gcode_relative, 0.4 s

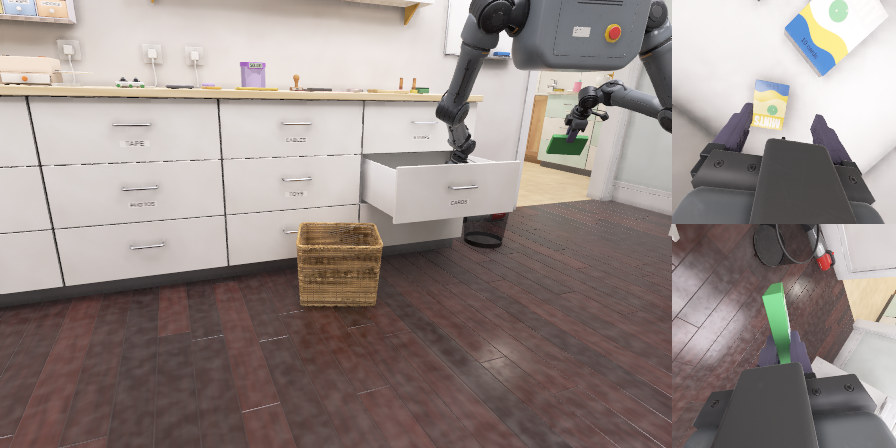R 436 -377 656, 56 -19 -81, 77 -26 59, 19. L 534 120 419, 23 25 -94, 73 -68 0, 84. Base. Camera -1237 864 836, 94 -13 -31, -13 -99 2

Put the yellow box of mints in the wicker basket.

T1 G91 G1 X0.0 Y0.0 Z0.0 A0.0 B0.0 C0.0 S0.5
T2 G91 G1 X-8.7 Y13.8 Z-34.4 A-4.8 B4.0 C0.0 S84.0
